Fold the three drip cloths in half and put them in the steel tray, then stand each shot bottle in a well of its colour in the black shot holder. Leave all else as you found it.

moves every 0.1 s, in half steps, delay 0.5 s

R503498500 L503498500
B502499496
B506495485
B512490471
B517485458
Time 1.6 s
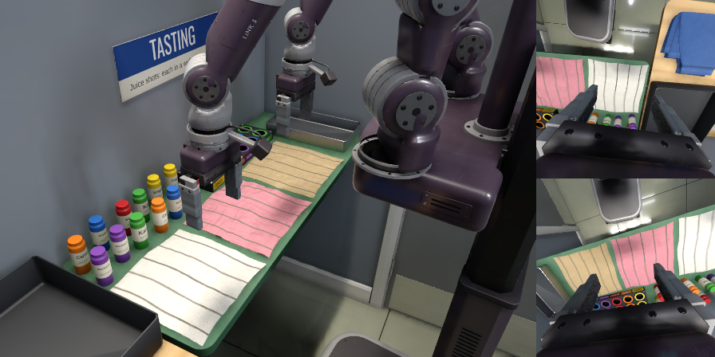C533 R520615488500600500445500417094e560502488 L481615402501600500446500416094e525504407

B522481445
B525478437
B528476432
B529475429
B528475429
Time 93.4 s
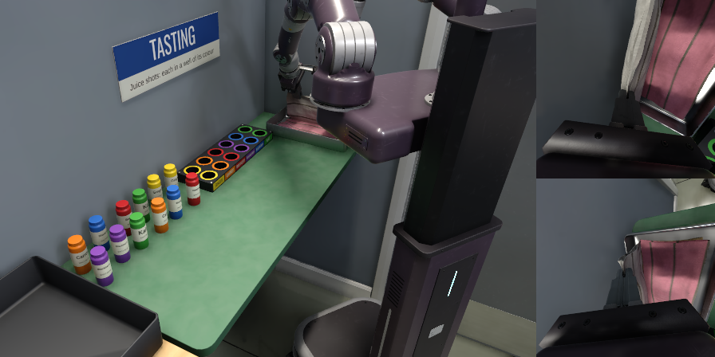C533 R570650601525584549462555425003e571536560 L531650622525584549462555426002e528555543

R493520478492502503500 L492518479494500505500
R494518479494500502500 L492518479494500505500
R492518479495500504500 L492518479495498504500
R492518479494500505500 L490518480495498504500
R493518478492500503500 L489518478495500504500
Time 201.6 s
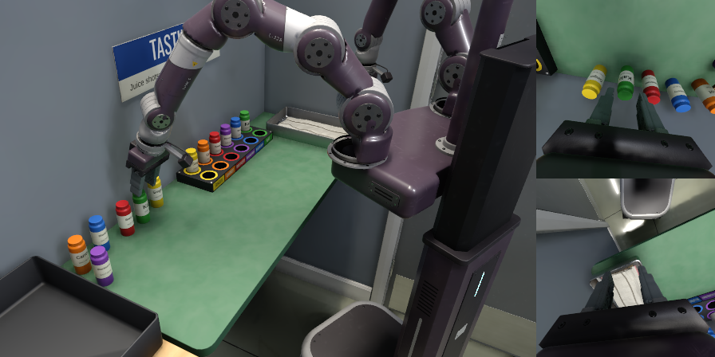C533 R576643571500600500433500426044e596523549 L427651472470594516454501411041e490544461

L495522504498500501500
L495522504
L494522505
L495522504
L495518504
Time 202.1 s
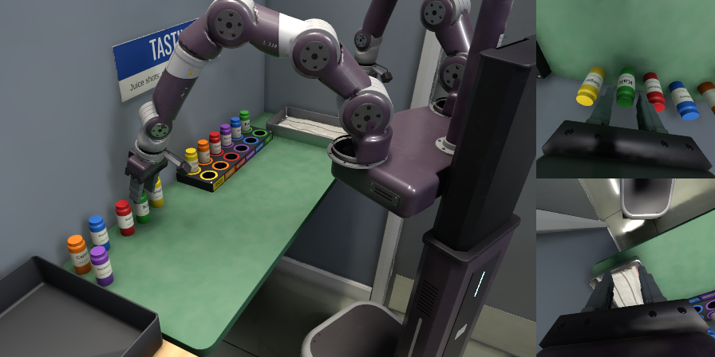C533 R576643571500600500433500426044e596523549 L425657474470594516454501411041e487548462

L498512501
L498506501
hold
hold
hold
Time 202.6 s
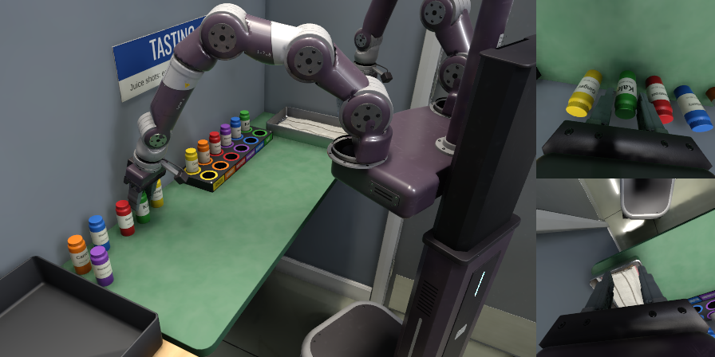C533 R576643571500600500433500426044e596523549 L423664475470594516454500411041e484554463

L503498498500500500495
hold
L503498500
hold
L503498500500500500495
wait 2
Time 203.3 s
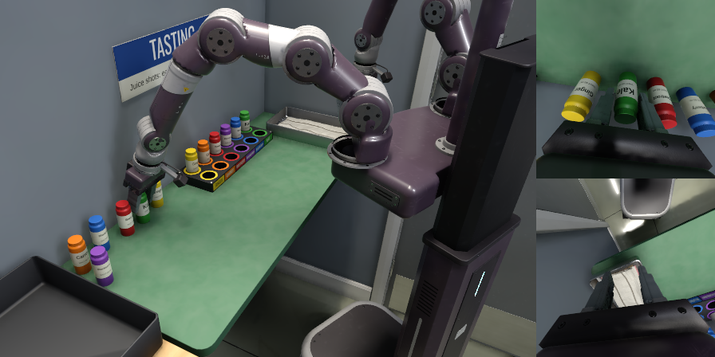C533 R576643571500600500433500426044e596523549 L422666475470594516454500411041e483557463

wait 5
L503496500
L503494500
L502492499
L502490499
L503490500
L503488500
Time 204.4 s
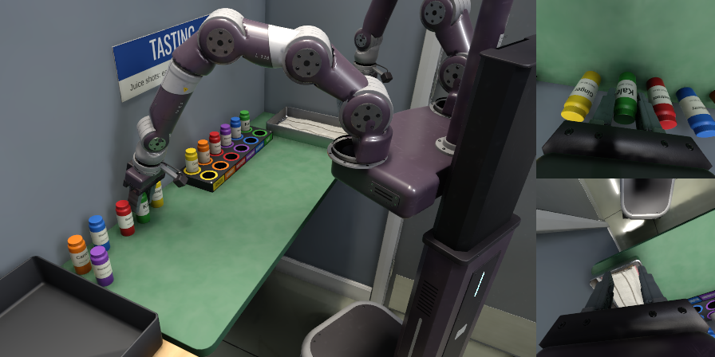C533 R576643571500600500433500426044e596523549 L422666475470594515454500411036e482557463

L503488500
L504486499
L504480499
L503472498
L503466498
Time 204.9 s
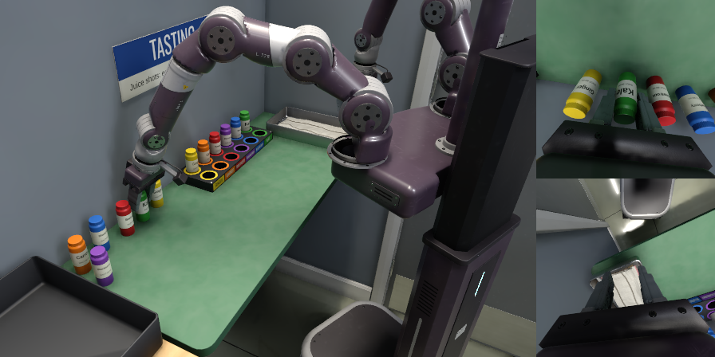C533 R576643571500600500433500426044e596523549 L422664475470594515454500411036e483556463

L504460499
L507450500501500502500
L512444503
L521434514
L530430527
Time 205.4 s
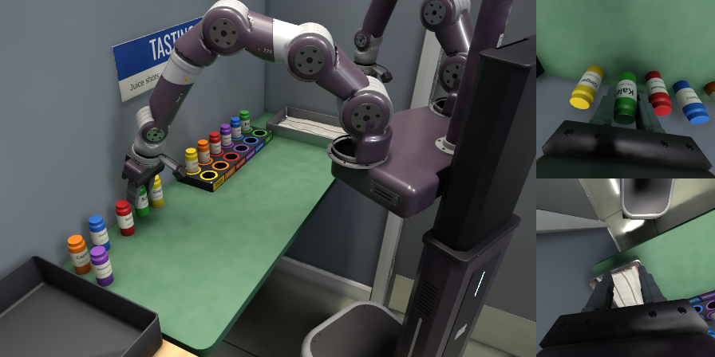C533 R576643571500600500433500426044e596523549 L423659475470594515454500411036e484552463

L537446540
L539464548500500500505
L539480556
L543488563
L545492569
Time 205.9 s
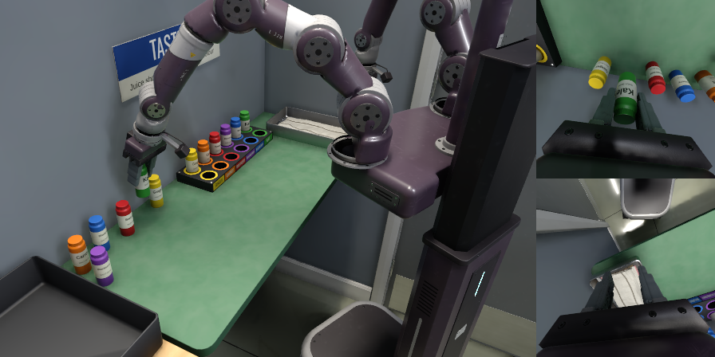C533 R576643571500600500433500426044e596523549 L426644477469594516454500411036e491542463

L547494575
L546492578502500499500
L549494581
L549496578502502499500
L548496577
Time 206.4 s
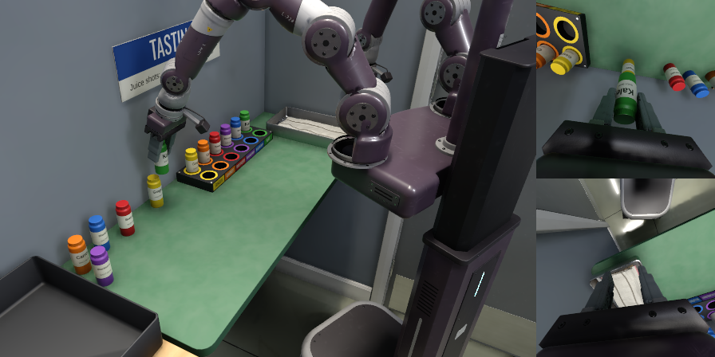C533 R576643571500600500433500426044e596523549 L436638492469594515455499411036e500533470

L548498574
L548498574
L548498574
L548498577502500499500
L547500575
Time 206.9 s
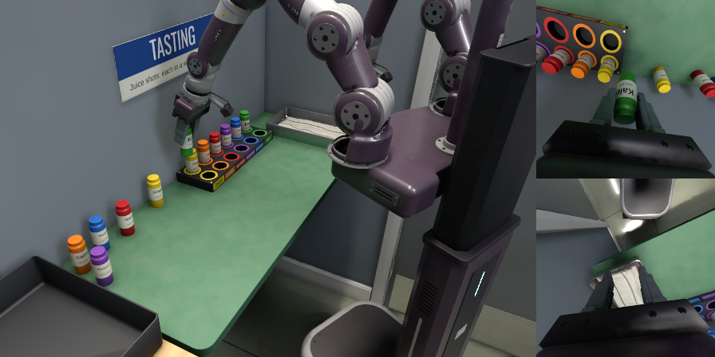C533 R576643571500600500433500426044e596523549 L448637513469594515455499411036e506531481

L549500575
L549500575
L549500575502502499500
L548500574
L544500572
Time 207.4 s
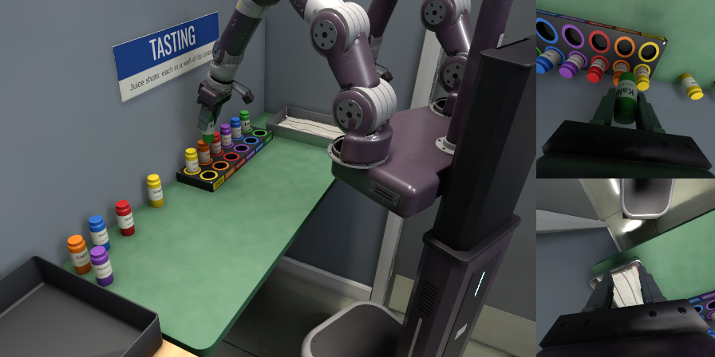C533 R576643571500600500433500426044e596523549 L461637534469594515455499411036e513532492

L543500570
L545502569
L545502566
L541502562
L541502557
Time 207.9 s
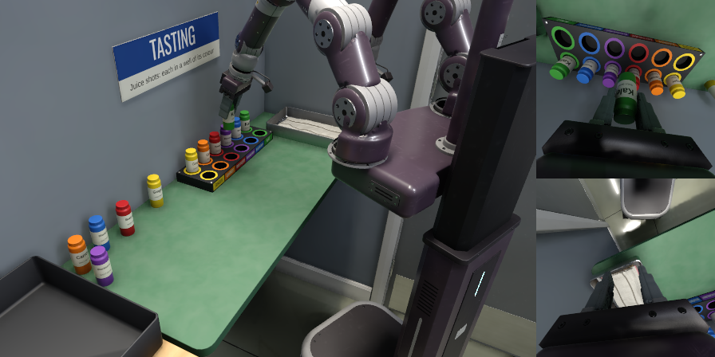C533 R576643571500600500433500426044e596523549 L473637555469594515454499411036e520535503

L539504556
L539514551
L538526547
L532538536
L525548524
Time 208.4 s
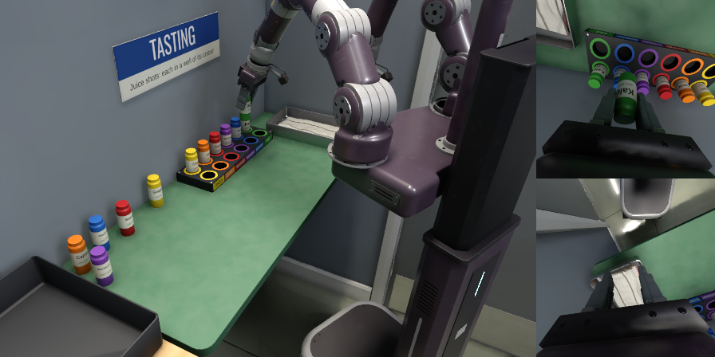C533 R576643571500600500433500426044e596523549 L485638574469594515454499411036e526542514

L514546509
L506538501
Re500502503 L500530497e494516512
L499524496
L499516496
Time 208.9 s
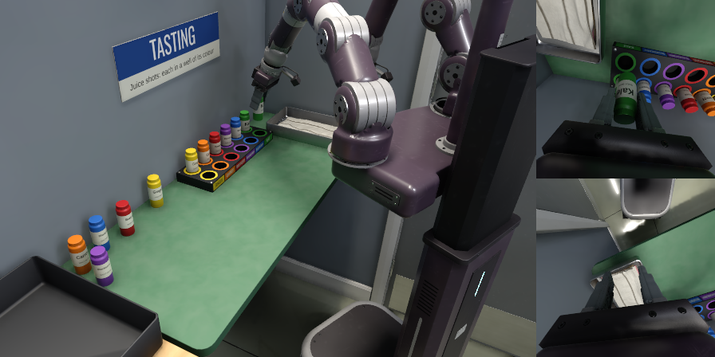C533 R576643571500600500433500426044e596523549 L494646587469594515454500411036e531551523

L500508497
hold
hold
hold
hold
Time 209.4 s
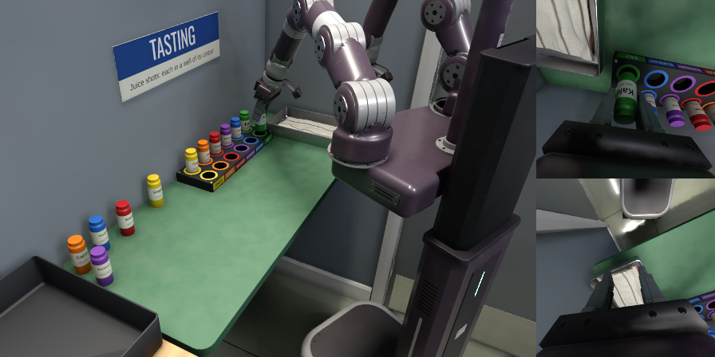C533 R576643571500600500433500426044e596523549 L495655587469594516454500411036e531557527

L499498498
hold
L499498496
hold
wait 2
L500500500
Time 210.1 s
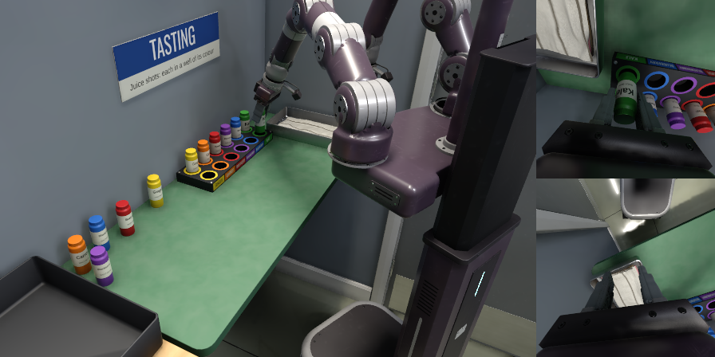C533 R576643571500600500433500426044e596523549 L495656587469594516454500411036e530558527

L500502500
L502504499
L502508499
L500510497
L500510497
L500512497
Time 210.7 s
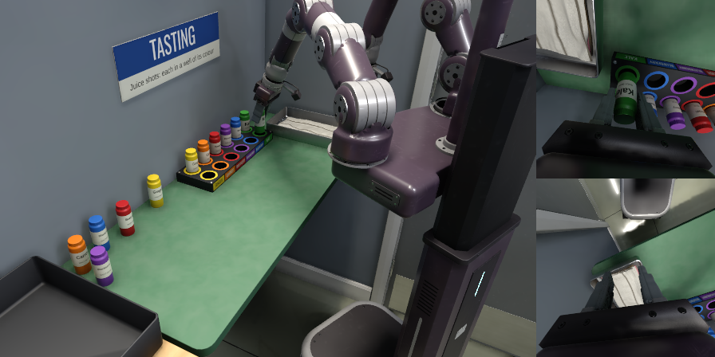C533 R576643571500600500433500426044e596523549 L495657587469594516454500411036e530559527

L500512497
L500510497
L502508499
L502508499
L502510499
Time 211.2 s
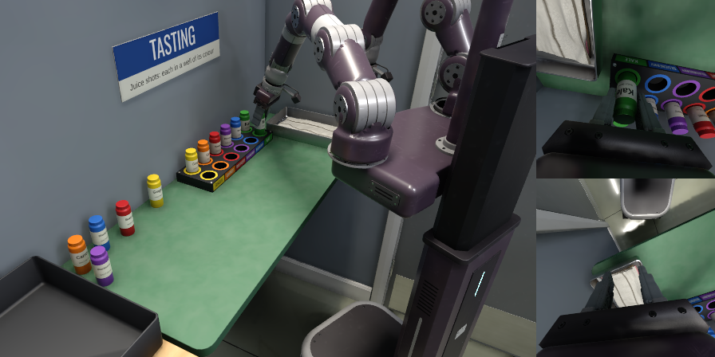C533 R576643571500600500433500426044e596523549 L495660587469594516454500411036e530560528

L500508497
hold
L500498497
hold
hold
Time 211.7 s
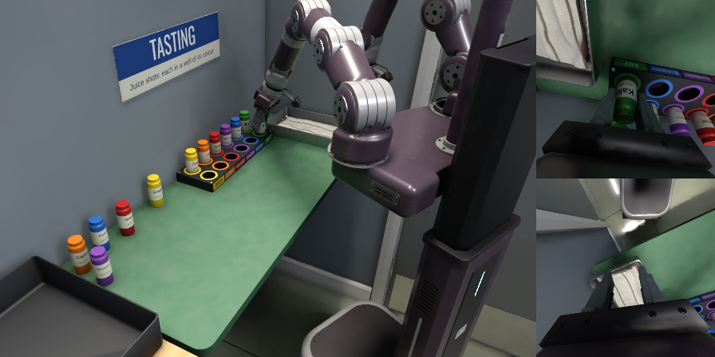C533 R576643571500600500433500426044e596523549 L495663587469594516454500411036e530563529

L500498497500500500510
L500498497500500500508
hold
hold
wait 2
L502494499
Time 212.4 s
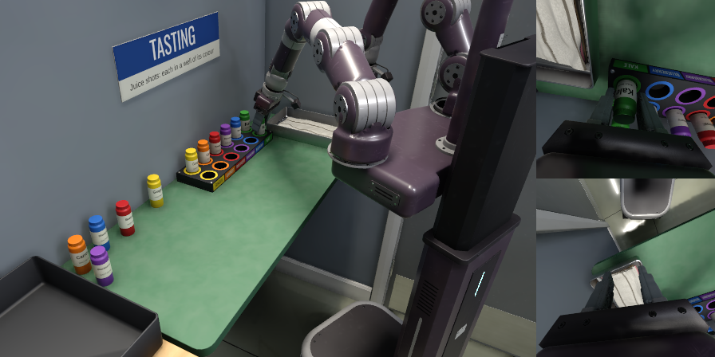C533 R576643571500600500433500426044e596523549 L495664587469594516454500411046e530564529

L502488499
L503480498
L502472496
L502460496
L504450495
L500440487
L496434481
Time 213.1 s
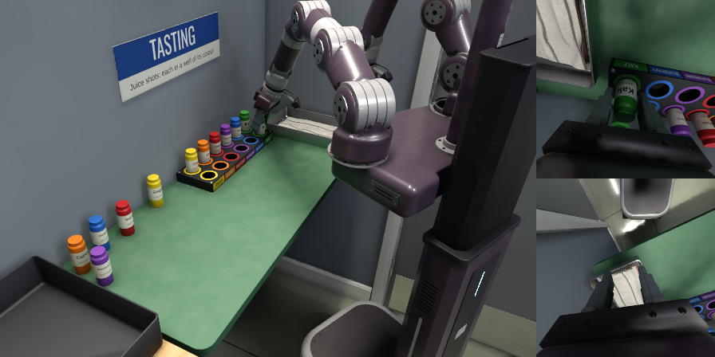C533 R576643571500600500433500426044e596523549 L495663587469594516454500411044e530563529

L489450468
L480474460
L471486452
L462488443
L456490435
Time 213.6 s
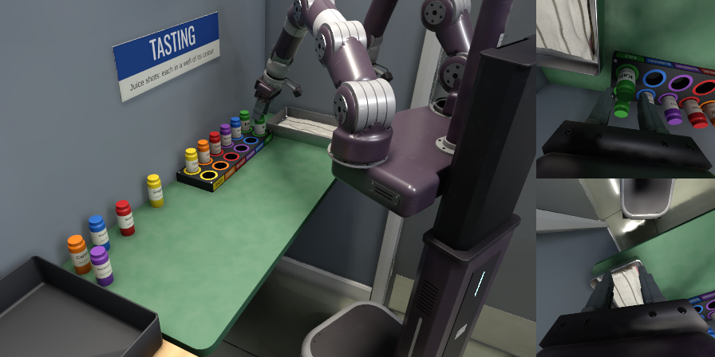C533 R576643571500600500433500426044e596523549 L496652586469594516454500411044e531554525

L453490431
L449492426
L444492422
L441494419
L439494416
